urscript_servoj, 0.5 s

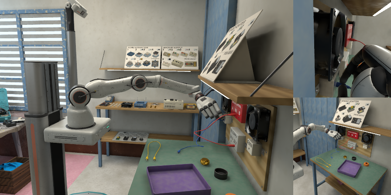R joints -27 73 33 -98 101 109, 889 139 958, 56 -31 -77, -6 -94 34, 0, tips 22 53 155, 26 78 158, 9 65 88, -14 62 79, -32 59 72. Torso joints 517. Base. Camera 610 -1060 1297, -14 97 -18, 99 15 1
servoj([-0.4664, 1.2676, 0.5692, -1.7048, 1.7618, 1.9040])
rq_move(255)
set_thumb([0.022, 0.053, 0.155])
set_index([0.026, 0.078, 0.158])
set_middle([0.009, 0.065, 0.088])
set_ring([-0.014, 0.062, 0.079])
set_little([-0.032, 0.059, 0.072])
set_torso([0.517])
set_base([0.000, 0.000, 0.0000])

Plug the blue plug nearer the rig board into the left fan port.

servoj([-0.4691, 1.2461, 0.6078, -1.7030, 1.7569, 1.9220])
set_thumb([0.027, 0.073, 0.144])
set_index([0.030, 0.059, 0.145])
set_middle([0.009, 0.065, 0.089])
set_ring([-0.015, 0.062, 0.079])
set_little([-0.031, 0.059, 0.072])
